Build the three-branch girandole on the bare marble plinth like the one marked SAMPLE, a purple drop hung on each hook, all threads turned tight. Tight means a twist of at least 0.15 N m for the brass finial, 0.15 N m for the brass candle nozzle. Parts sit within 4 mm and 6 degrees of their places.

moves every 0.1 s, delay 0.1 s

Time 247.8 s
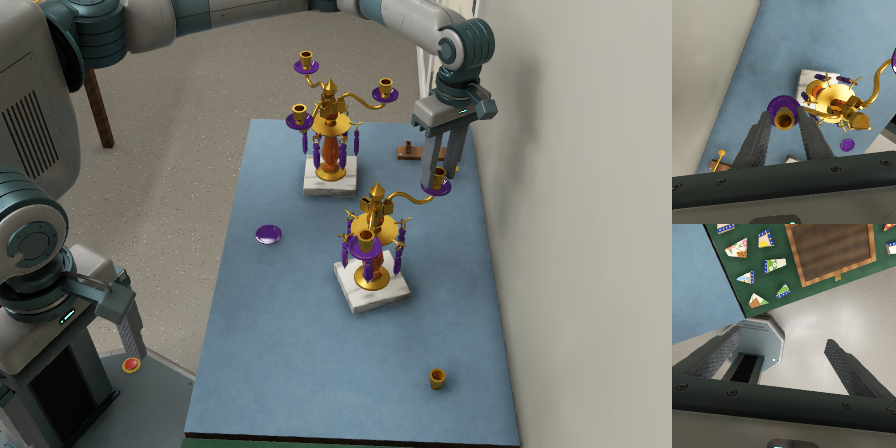C546 R434665345500600500449500414128e370610290 L545708480494600498422494437039e495645548

L498498499504425502500
L498499499504424502500
L498499500504424502500
L499499500504424502500e502499497
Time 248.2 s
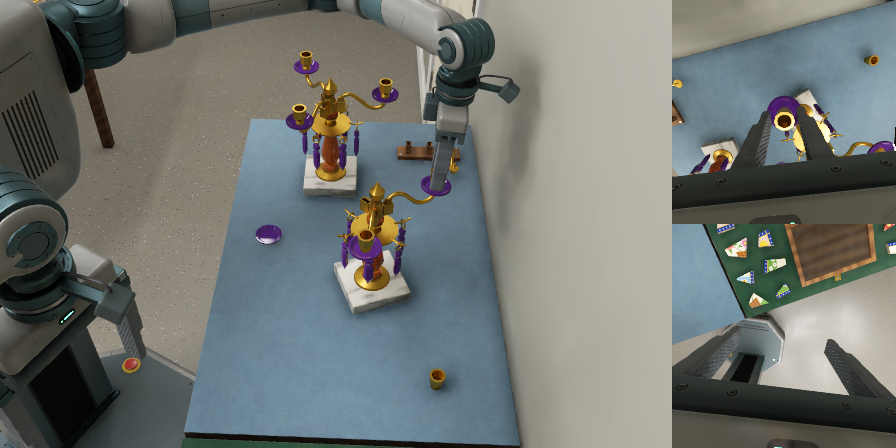C546 R434665345500600500449500414128e370610290 L545708480494600498497498400039e495645548

L499499500504425502500
L499498500505425501500
L498499500505425501500
L498499500504427501500
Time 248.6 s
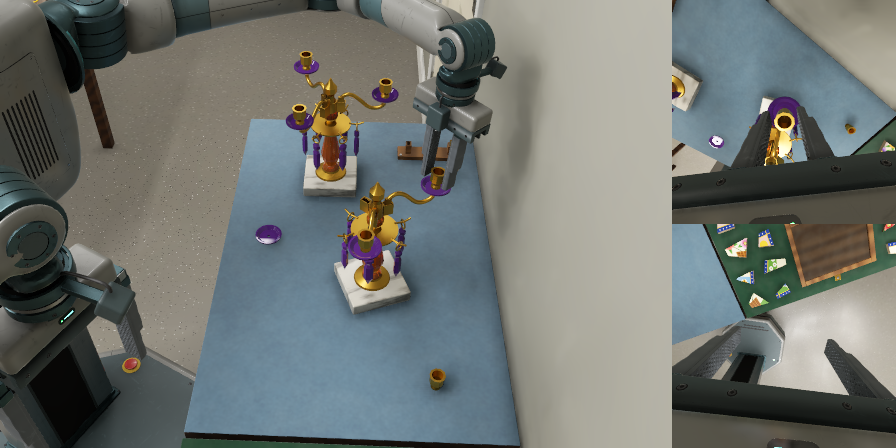C546 R434665345500600500449500414128e370610290 L545708480494600498574503432039e495645548

L499499500503446501500
L499499500501469501500
hold
hold
